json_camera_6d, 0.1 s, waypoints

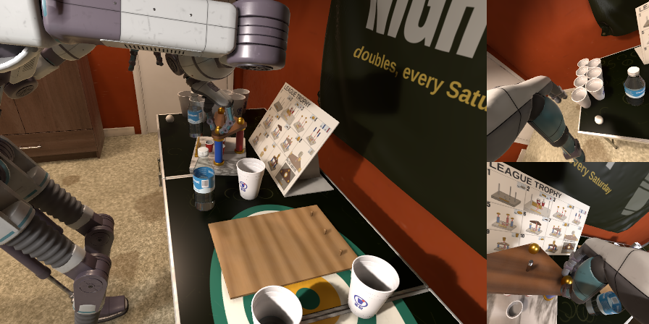R -86 -124 1051, -4 85 53, 93 22 -28, 17, tips 21 38 153, 34 75 154, 8 75 154. L -432 -434 1332, -4 84 54, -69 37 -62, 119, tips 21 14 152, 30 -130 154, 6 -130 154. Base. Camera 624, 5 -85 -52
{"right": {"position": [-0.086, -0.124, 1.051], "rotation": [0.356, -0.480, 0.801, 0.933, 0.222, -0.282], "gripper": 0.017, "thumb": [0.021, 0.038, 0.153], "index": [0.034, 0.075, 0.154], "middle": [0.008, 0.075, 0.154]}, "left": {"position": [-0.432, -0.434, 1.332], "rotation": [0.721, 0.396, -0.569, -0.692, 0.368, -0.621], "gripper": 0.119, "thumb": [0.021, 0.014, 0.152], "index": [0.030, -0.130, 0.154], "middle": [0.006, -0.130, 0.154]}, "base": [0.000, 0.000, 0.000]}

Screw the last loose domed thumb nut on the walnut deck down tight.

{"right": {"position": [-0.087, -0.125, 1.052], "rotation": [0.752, -0.312, 0.580, 0.658, 0.405, -0.635], "gripper": 0.002, "thumb": [0.023, 0.053, 0.149], "index": [0.033, 0.068, 0.152], "middle": [0.009, 0.069, 0.151]}, "left": {"position": [-0.433, -0.434, 1.332], "rotation": [0.717, 0.393, -0.575, -0.696, 0.366, -0.618], "gripper": 0.119, "thumb": [0.021, 0.014, 0.152], "index": [0.030, -0.130, 0.154], "middle": [0.006, -0.130, 0.154]}, "base": [0.000, 0.000, 0.000]}
